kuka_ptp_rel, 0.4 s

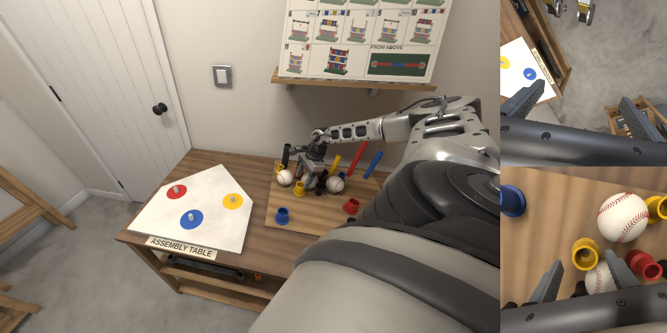R joints 95 90 -128 79 -73 55 -76, 320 -563 88, 8 13 -99, 85 -53 0, 62. L joints 159 41 -112 101 -35 107 -122, 293 177 570, 0 0 -100, 0 100 0, 110. Torso joints 484. Base. Head -43 40. Camera 102 -58 587, 56 -52 -64, -68 -73 0

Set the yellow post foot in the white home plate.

R: PTP_REL {A1 -1.13, A2 -1.13, A3 -0.74, A4 -1.04, A5 1.52, A6 -1.56, A7 -0.81}
L: PTP_REL {A1 -0.05, A2 -0.07, A3 -0.01, A4 -0.07, A5 -0.01, A6 -0.01, A7 -0.03}
